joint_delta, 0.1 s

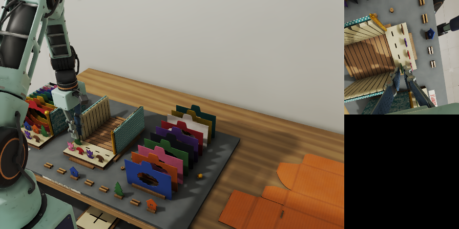R joints -17 48 15 100 -20 34 134, 476 240 889, 0 1 -100, -100 1 0, 13. Torso joints 446. Base. Camera -228 -503 1620, 73 38 -56, 46 -89 0

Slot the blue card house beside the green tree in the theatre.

R512445516503524552482500
